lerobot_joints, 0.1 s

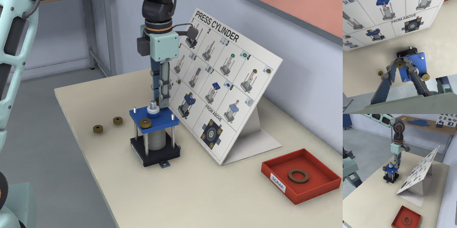R joints -37 26 5 88 -3 66 31, 421 345 940, 0 0 -100, 22 -98 0, 26. Torso joints 246. Base. Camera 256 -566 1474, 17 83 -54, 98 -21 -1
{"j1.pos": -37.4, "j2.pos": 25.9, "j3.pos": 5.5, "j4.pos": 87.9, "j5.pos": -2.7, "j6.pos": 66.3, "j7.pos": 30.8, "grip.pos": 19, "t1.pos": 245.7, "forward.pos": 0.0, "left.pos": 0.0, "turn_left.pos": 0.0}

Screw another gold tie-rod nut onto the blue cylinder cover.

{"j1.pos": -41.2, "j2.pos": 25.7, "j3.pos": -0.1, "j4.pos": 88.3, "j5.pos": 0.4, "j6.pos": 65.8, "j7.pos": 57.9, "grip.pos": 0, "t1.pos": 245.6, "forward.pos": -0.1, "left.pos": 0.2, "turn_left.pos": 0.0}
